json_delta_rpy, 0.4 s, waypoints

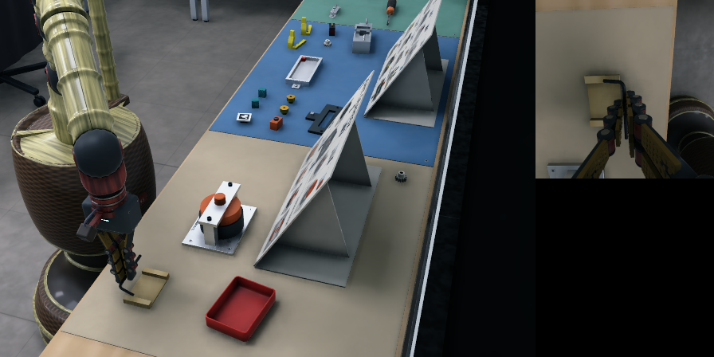R 569 -426 48, 2 1 -100, -97 -23 -2, 4. Base. Camera 1272 -1043 933, -42 68 -60, 86 51 -2

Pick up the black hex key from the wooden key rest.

{"arm": {"position": {"x": -12.4, "y": -2.6, "z": 2.0}, "rotation": {"roll": -5.6, "pitch": 22.8, "yaw": -1.2}, "grip": 0.00}}
